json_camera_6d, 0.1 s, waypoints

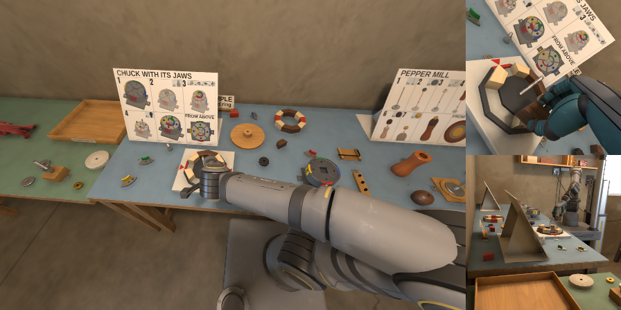R -71 64 548, -2 51 86, -18 -85 50, 19, tips 13 23 104, 18 55 105, 3 55 105. Base. Camera 1430, 0 -59 -81
{"arm": {"position": [-0.071, 0.064, 0.548], "rotation": [-0.983, 0.150, -0.106, -0.183, -0.847, 0.499], "gripper": 0.019, "thumb": [0.013, 0.023, 0.104], "index": [0.018, 0.055, 0.105], "middle": [0.003, 0.055, 0.105]}, "base": [0.000, 0.000, 0.000]}

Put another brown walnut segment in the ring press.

{"arm": {"position": [-0.093, 0.083, 0.563], "rotation": [-0.977, 0.171, -0.126, -0.211, -0.850, 0.484], "gripper": 0.005, "thumb": [0.015, 0.049, 0.094], "index": [0.017, 0.037, 0.099], "middle": [0.004, 0.046, 0.101]}, "base": [0.000, -0.001, 0.001]}
